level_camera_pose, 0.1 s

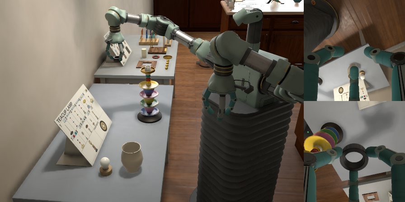R -216 552 1614, 0 100 0, -59 0 81, 47, tips 0 -32 146, 27 15 146, -28 15 146. L 215 504 857, 0 100 0, -11 0 -99, 41, tips 0 28 146, 25 -15 146, -25 -15 146. Base. Camera 1704, -1 47 89, 100 3 0
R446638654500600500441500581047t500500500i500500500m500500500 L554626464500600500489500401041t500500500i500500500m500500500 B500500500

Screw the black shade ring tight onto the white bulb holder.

R446638654500600500441500581032t500507498i493496497m508494497 L553626464500600500489500401041 B537551438
